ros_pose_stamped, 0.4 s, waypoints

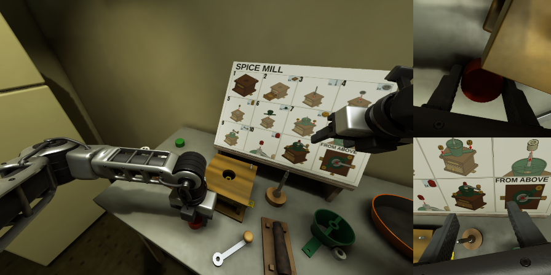R 421 -273 1067, 61 -8 -78, -14 -99 -1, 61. L 316 58 838, 0 0 -100, -21 -98 0, 50. Base. Camera 127 8 1267, 81 7 -58, 9 -100 0
right_pose: {position: {x: 0.4208, y: -0.2734, z: 1.0666}, orientation: {x: 0.942, y: -0.070, z: 0.328, w: 0.019}}
right_gripper: {position: 0.0612}
left_pose: {position: {x: 0.3165, y: 0.0576, z: 0.8378}, orientation: {x: 0.995, y: -0.103, z: -0.002, w: 0.001}}
left_gripper: {position: 0.0502}
base: {forward: 0.0000, left: 0.0000, turn_left: 0.000}

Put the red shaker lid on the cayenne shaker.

right_pose: {position: {x: 0.4211, y: -0.2739, z: 1.0669}, orientation: {x: 0.942, y: -0.066, z: 0.328, w: 0.019}}
left_pose: {position: {x: 0.3165, y: 0.0576, z: 0.8498}, orientation: {x: 0.995, y: -0.103, z: 0.000, w: 0.002}}
left_gripper: {position: 0.0406}
base: {forward: -0.0001, left: 0.0000, turn_left: 0.001}
